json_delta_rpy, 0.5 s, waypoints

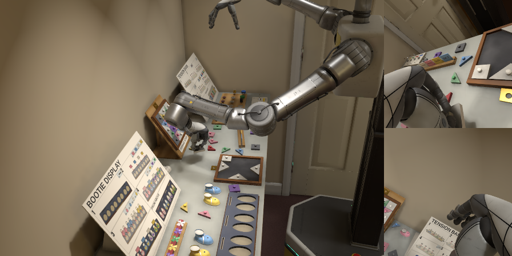R 624 -11 519, 5 0 -100, 100 0 5, 104, tips 9 -10 133, 25 112 135, 7 113 135, -11 113 131. L 656 329 65, 7 -10 -99, 55 83 -5, 0, tips 18 -38 122, 19 -62 124, 7 -47 74, -11 -44 66. Camera 195 1583 880, 32 -82 -47, -94 -33 -6

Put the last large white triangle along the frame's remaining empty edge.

{"right": {"position": {"x": 0.0, "y": 0.3, "z": -0.1}}, "left": {"position": {"x": -99.8, "y": -16.5, "z": 1.7}, "rotation": {"roll": -0.3, "pitch": 0.8, "yaw": -43.1}, "thumb": {"thumb_x": 0.0, "thumb_y": -2.1, "thumb_z": -0.7}, "index": {"index_x": 0.0, "index_y": 2.2, "index_z": -1.1}, "middle": {"middle_x": -0.3, "middle_y": -0.1, "middle_z": 0.4}, "ring": {"ring_x": 0.0, "ring_y": 0.0, "ring_z": 0.3}}}
